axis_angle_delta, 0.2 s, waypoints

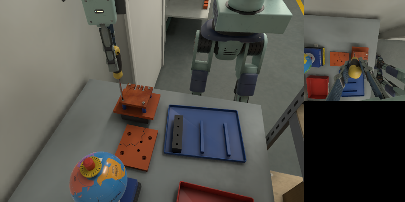R 479 -420 261, 0 -1 -100, -97 -22 0, 32. Base. Camera 902 -241 589, -65 -12 -75, -14 99 -3

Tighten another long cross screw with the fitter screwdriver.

position: -0.1 0.0 -0.2; rotation: 0.03 -0.02 -1.00 16.0; gripper: 2.3
base: 0.0 0.0 0.0
